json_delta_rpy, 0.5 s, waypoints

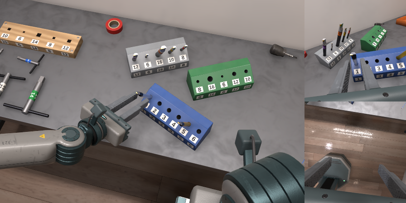R 532 -283 320, 0 0 -100, 0 -100 0, 128. L 860 -43 103, 82 -39 -43, -43 -90 0, 28. Camera 448 -198 870, 47 13 -87, 25 -97 -1

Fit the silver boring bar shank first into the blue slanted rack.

{"right": {"position": {"x": 0.1, "y": -0.3, "z": -0.2}}, "left": {"position": {"x": 38.0, "y": -18.5, "z": -20.1}, "rotation": {"roll": -0.4, "pitch": -0.2, "yaw": 0.0}}}
